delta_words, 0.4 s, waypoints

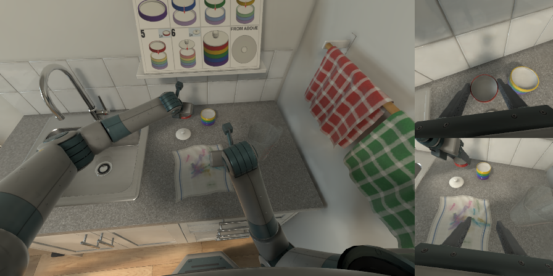R 65 597 373, -5 84 54, 100 0 9, 70. L -113 652 675, 9 76 64, 99 0 -14, 75. Base. Head -5 52. Camera 1633, 0 79 61, 100 0 0

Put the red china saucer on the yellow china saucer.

R right 0 L right 69 up 22 near 10 cw 6 close 4 B500500500
